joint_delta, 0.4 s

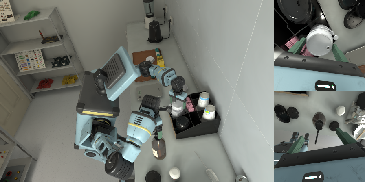R joints 159 57 -100 113 -56 106 38, 377 -280 308, 0 -1 -100, 35 -94 1, 110. L joints 120 5 -86 64 94 -97 -74, 570 7 143, 1 0 -100, -73 69 0, 90. Torso joints 436. Base. Camera 368 -860 1165, -6 72 -69, 99 -7 -15

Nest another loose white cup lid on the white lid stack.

L479506494513485517510499 B500500500
